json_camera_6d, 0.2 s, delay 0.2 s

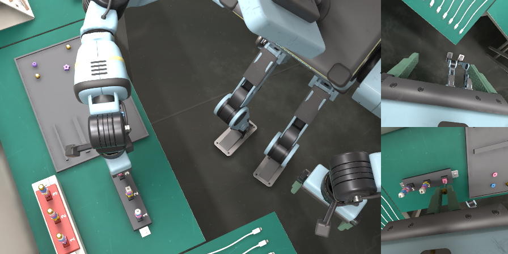R -178 88 1240, -4 39 92, -42 -84 34, 13. L 270 166 1077, -4 39 92, -77 -60 22, 110. Base. Camera 2099, 4 -39 -92
{"right": {"position": [-0.178, 0.088, 1.240], "rotation": [-0.904, 0.377, -0.201, -0.425, -0.841, 0.335], "gripper": 0.013}, "left": {"position": [0.270, 0.166, 1.077], "rotation": [-0.643, 0.694, -0.324, -0.765, -0.605, 0.222], "gripper": 0.110}, "base": [0.000, 0.000, 0.000]}

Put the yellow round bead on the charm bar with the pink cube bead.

{"right": {"position": [-0.177, 0.090, 1.246], "rotation": [-0.904, 0.376, -0.203, -0.425, -0.840, 0.339], "gripper": 0.011}, "left": {"position": [0.270, 0.165, 1.077], "rotation": [-0.643, 0.694, -0.324, -0.765, -0.605, 0.222], "gripper": 0.110}, "base": [0.000, 0.000, 0.000]}
